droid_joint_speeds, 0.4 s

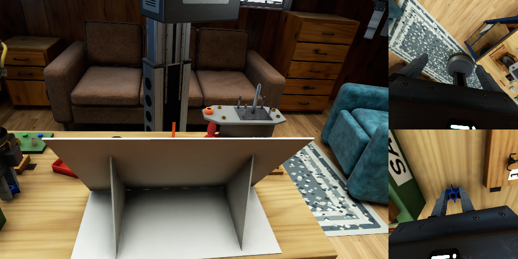R joints 75 78 -122 70 -44 12 24, 327 -710 19, 0 0 -100, -90 44 0, 28. L joints 123 22 -129 78 -72 35 141, 608 280 368, 0 0 -100, 0 -100 0, 110. Torso joints 813. Base. Camera 899 -651 484, -64 55 -54, 60 79 8

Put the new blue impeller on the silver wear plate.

[0.28, 0.08, 0.23, 0.68, -0.47, -0.43, 0.42, 0.79, 0.00, -0.01, 0.00, -0.01, 0.00, 0.01, 0.00, 0.00, 0.000, 0.000, 0.000, 0.000]
